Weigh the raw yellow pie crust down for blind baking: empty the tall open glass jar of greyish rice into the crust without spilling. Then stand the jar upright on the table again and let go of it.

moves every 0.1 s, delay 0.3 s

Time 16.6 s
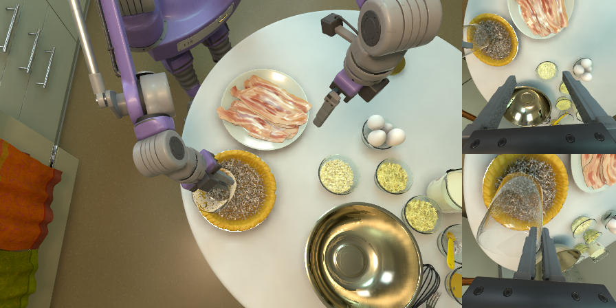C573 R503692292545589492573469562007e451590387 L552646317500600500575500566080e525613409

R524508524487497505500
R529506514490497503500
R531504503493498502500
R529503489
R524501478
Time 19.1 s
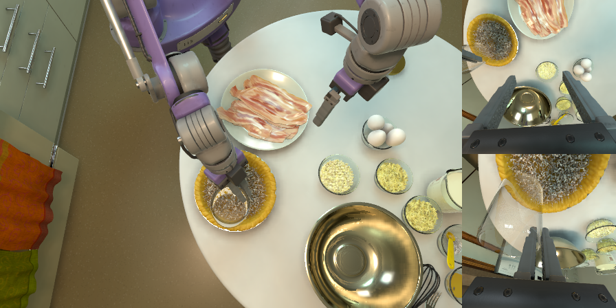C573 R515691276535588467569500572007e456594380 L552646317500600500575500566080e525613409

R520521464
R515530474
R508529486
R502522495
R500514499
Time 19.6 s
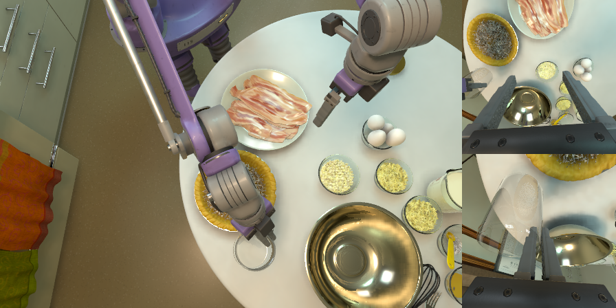C573 R527698254535588467569500572007e465607361 L553646316500600500575500566080e525613409

R500507500
hold
R499500501
hold
hold
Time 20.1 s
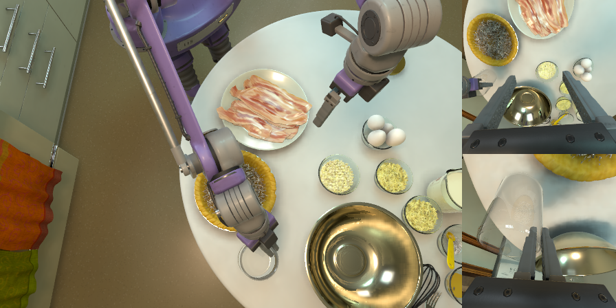C573 R528707251535588467569500572007e467610357 L553646317500600500575500566080e525613409

R500500500500500500525
hold
hold
hold
hold
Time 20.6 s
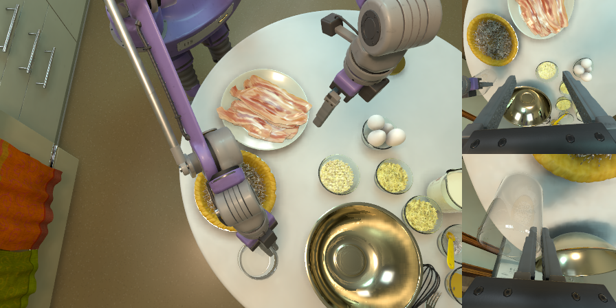C573 R528707252535587467569500572010e467610358 L552646317500600500575500566080e525613409

hold
R499499500
R497494502
R495487505
R492481507
R490476509
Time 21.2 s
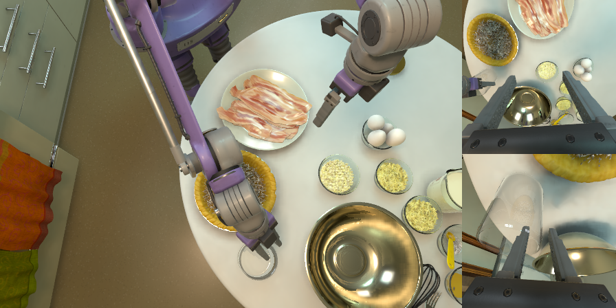C573 R528706252535587467569500572032e467610358 L553646317500600500575500566080e525613409

R489471511
R488468512
R487468512
R487469512
R488471511
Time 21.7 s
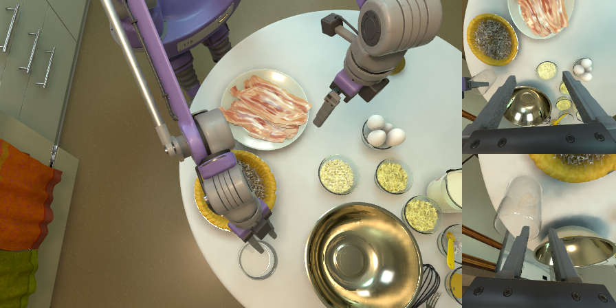C573 R523692257535587467569500572032e461602367 L552646317500600500575500566080e525613409

R490475509
R494485506
hold
hold
hold
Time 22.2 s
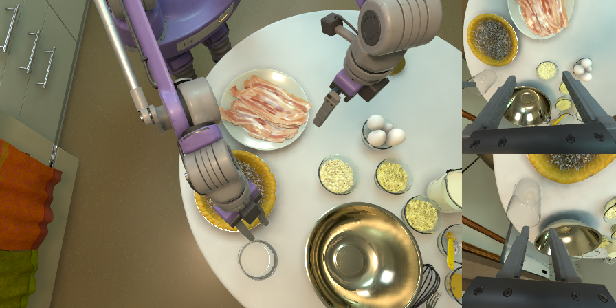C573 R517679262535587467569500572032e457595376 L552646317500600500575500566080e525613409

hold
hold
hold
hold
hold
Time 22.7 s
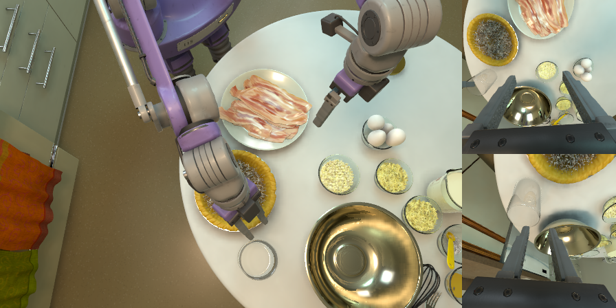C573 R517679262535587467569500572032e457595376 L552646317500600500575500566080e525613409

hold
hold
hold
hold
